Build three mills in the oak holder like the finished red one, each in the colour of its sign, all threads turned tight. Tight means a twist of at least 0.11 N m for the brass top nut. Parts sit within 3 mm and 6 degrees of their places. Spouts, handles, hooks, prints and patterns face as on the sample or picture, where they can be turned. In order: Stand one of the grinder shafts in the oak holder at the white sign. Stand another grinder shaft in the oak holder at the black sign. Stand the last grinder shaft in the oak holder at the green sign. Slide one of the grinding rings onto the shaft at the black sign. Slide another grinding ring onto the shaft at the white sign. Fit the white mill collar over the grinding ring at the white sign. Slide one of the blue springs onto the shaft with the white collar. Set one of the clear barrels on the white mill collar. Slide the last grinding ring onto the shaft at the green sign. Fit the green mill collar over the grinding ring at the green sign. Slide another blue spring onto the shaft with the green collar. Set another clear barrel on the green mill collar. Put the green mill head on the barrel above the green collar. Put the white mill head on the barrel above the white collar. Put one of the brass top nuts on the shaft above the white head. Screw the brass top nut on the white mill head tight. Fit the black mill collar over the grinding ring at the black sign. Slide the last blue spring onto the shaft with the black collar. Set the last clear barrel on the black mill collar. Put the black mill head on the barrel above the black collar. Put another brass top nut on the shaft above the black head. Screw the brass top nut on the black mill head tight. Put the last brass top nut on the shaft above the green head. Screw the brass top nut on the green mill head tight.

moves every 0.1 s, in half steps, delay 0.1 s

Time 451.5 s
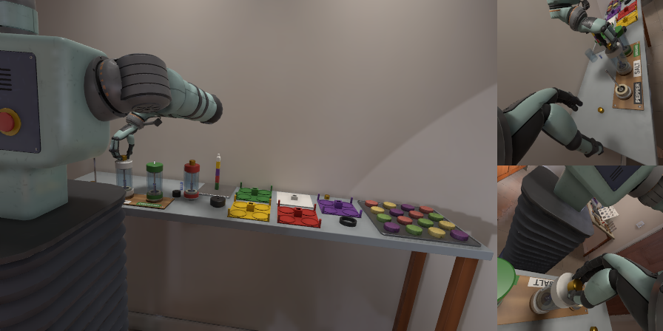C514 R397559488501600501428502430015t512526604i520554605m506553605e471511470 L333548493500600500427500431068t513501604i520420606m505420605e260478437

R502496498500604502500
R502498498502606502500
R502498498502606502500
R501498496500606502500
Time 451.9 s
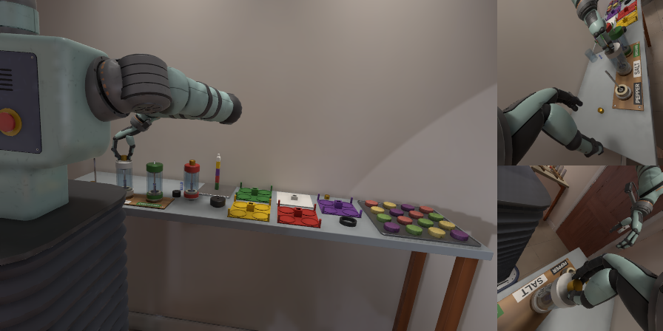C514 R397559488502600501400502502015t512526604i520553605m506553605e486509463 L333548493500600500427500431068t513501604i520420606m505420605e260478437

R499498496500606500500e508498497
R500498498502606500500
R500498500502606502500
R500498500502606502500
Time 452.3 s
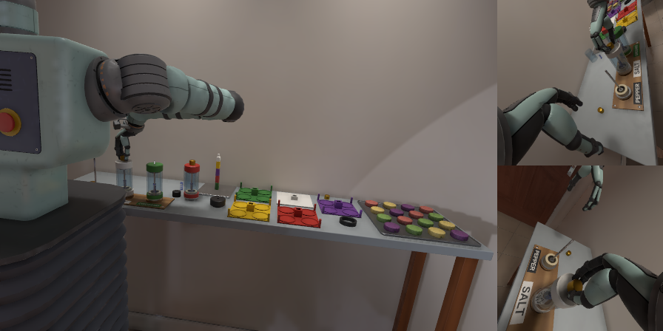C514 R397559488501600500432501573015t512526604i520553605m506553605e487508462 L333548493500600500427500431068t513501604i520420606m505420605e260478437

R502498500502606500500
R502496498502604498500
R500496498502592498500
R500496500504576497500
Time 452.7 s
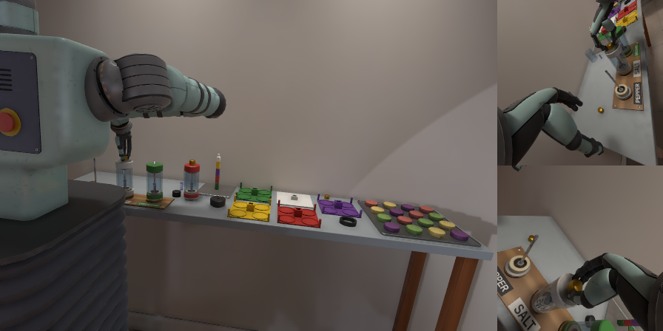C514 R397559488499600500503500600015t512526604i520553605m506553605e473506470 L333548493500600500427500431068t513501604i520420606m505420605e260478437

R502496500502546498500t503512497
Rt502509497i499496499m499495498
Rt501503500i500499500m500498500
Rt500499500i500501500m500501500
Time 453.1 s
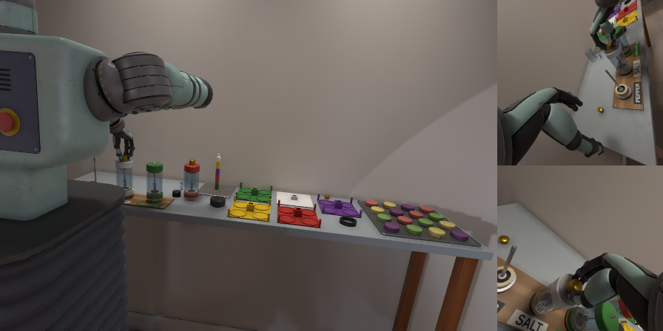C514 R397559488500600501530499595015t512525604i520553605m505553605e463500473 L333548493500600500427500431068t513501604i520420606m505420605e260478437

Rt500499500i500501500
Rt500498500i500502500m500502500
Rt500498500i500503500m500503500
Rt500496500i500504500m500504500
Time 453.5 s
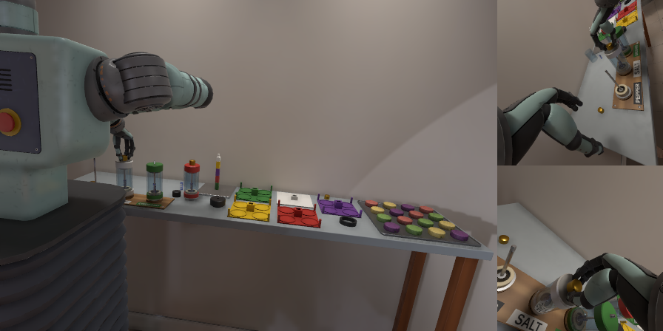C514 R397559488500600501530499595020t512523605i520556605m506555606e462500473 L333548493500600500427500431068t513501604i520420606m505420605e260478437

Rt500497500i500502500
hold
Rm500502500
Ri500501500
Rt501500500
R501498496500496500500
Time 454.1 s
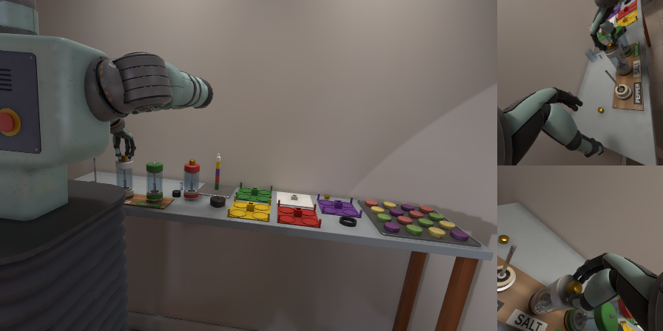C514 R397559488500600501530499595026t512520605i520558605m506559606e462500473 L333548493500600500427500431068t513501604i520420606m505420605e260478437

R501498496500470500500
R502498498500440500500
R504498497500416500500
R504496497500402500500
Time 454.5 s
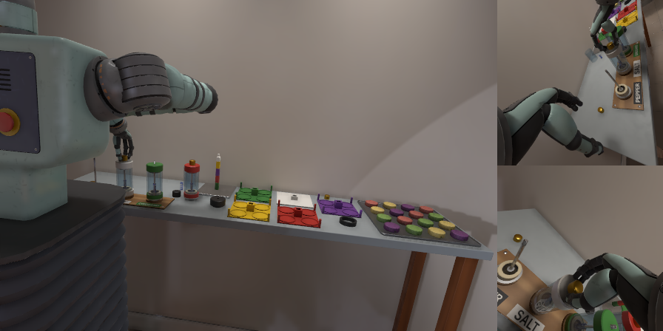C514 R396559488501600500507500600027t513520605i520559605m506559606e469505471 L333548493500600500427500431068t513501604i520420606m505420605e260478437

R504496497500396500500
R502498498500396500500
R500498498498396500500
R500496500498394502500
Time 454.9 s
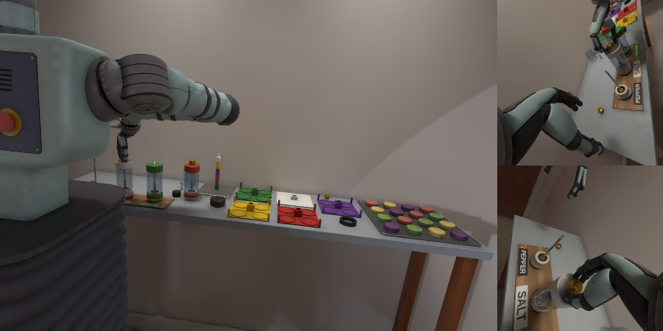C514 R397559488502600500429501571027t513520605i520559605m506559606e487509462 L333548493500600500427500431068t513501604i520420606m505420605e260478437

R500494500498396502500
R502496500498398502500
R500496500498396502500
R500496498498396502500
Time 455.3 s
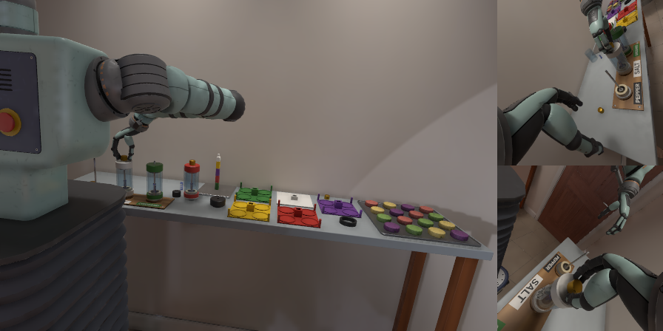C514 R397559488502600500400502500027t513520605i520559605m506559606e485509463 L333548493500600500427500431068t513501604i520420606m505420605e260478437

R499494496500396500500
R499494496500398500500
R500496498500408500500
R500498498500426500500
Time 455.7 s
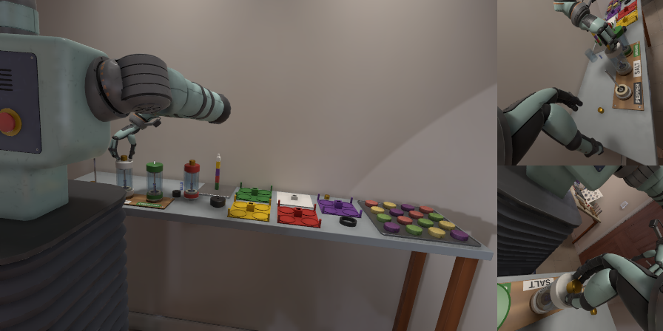C514 R397558488500600501423501437027t513520605i520559605m506559606e475510468 L333548493500600500427500431068t513501604i520420606m505420605e260478437

R501498496500456498500
hold
hold
hold
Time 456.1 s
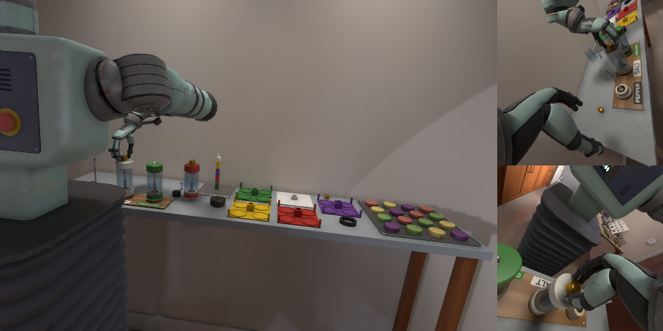C514 R396558488500600500450500413027t513520605i520559605m506559606e467509471 L333548493500600500427500431068t513501604i520420606m505420605e260478437

R504498497t500503500i500498500m500497500
R504498497500500502500t500505500i500496500m500494500
Rt500505500
Rt500505500i500496500m500494500
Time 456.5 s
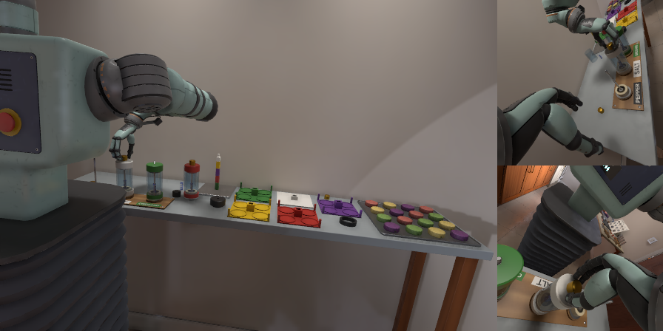C514 R397559488500600500450500413023t513522605i520557605m506557606e467510471 L333548493500600500427500431068t513501604i520420606m505420605e260478437

Rt500500499i499496500m500494500
Ri500496500m500499499
Ri500495500
R502498498500506500500t500506499i499500500m499497499
